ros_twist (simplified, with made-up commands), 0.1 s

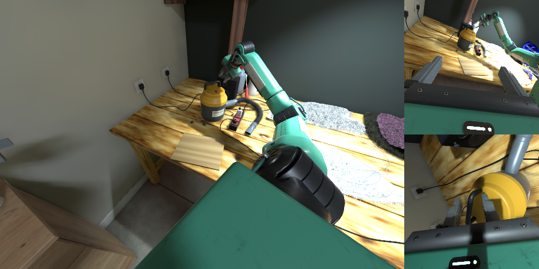R 588 -742 1025, 59 -17 -79, -80 1 -60, 38. L 580 118 1104, 5 -99 -13, -96 -8 27, 110. Camera 111 -61 1347, 49 -52 -70, -72 -69 0

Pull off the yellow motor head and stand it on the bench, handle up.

right_twist: {linear: {x: 0.038, y: 0.123, z: 0.013}, angular: {x: 0.21, y: 0.33, z: -0.60}}
right_gripper: {position: 0.038}
left_twist: {linear: {x: 0.000, y: 0.000, z: 0.000}, angular: {x: 0.00, y: 0.00, z: 0.00}}
left_gripper: {position: 0.110}
